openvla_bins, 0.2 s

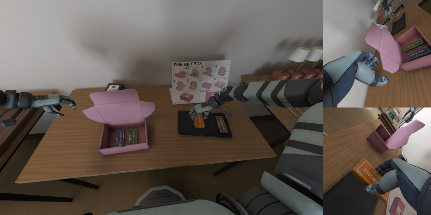R 206 59 645, 0 65 76, -100 -3 2, 45, tips 13 8 104, 18 65 105, 3 66 105, -10 66 102. L -426 15 514, 16 53 83, -79 58 -22, 44, tips 13 -11 104, 18 -68 105, 3 -68 105, -10 -69 102. Base. Camera 1455, 0 -65 -76

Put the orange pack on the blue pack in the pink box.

92 134 119 128 123 123 96 128 128 128 128 128 128 128 128 128 128 128 128 128 128 128 128 128 128 141 128 128 128 128 128 128 128 128 128 128 128 128 128 128 128
